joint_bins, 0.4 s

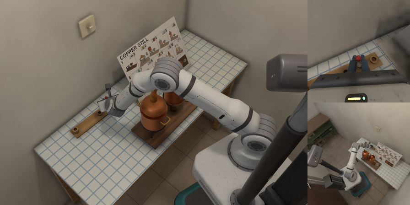R joints -39 58 91 -106 34 -39, 684 349 69, 77 -7 -64, -9 -100 -1, 13. Torso joints 501. Base. Camera -214 616 1258, 51 -31 -80, -52 -85 0

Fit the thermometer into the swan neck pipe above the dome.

127 102 142 147 127 107 22 128 128 128 128
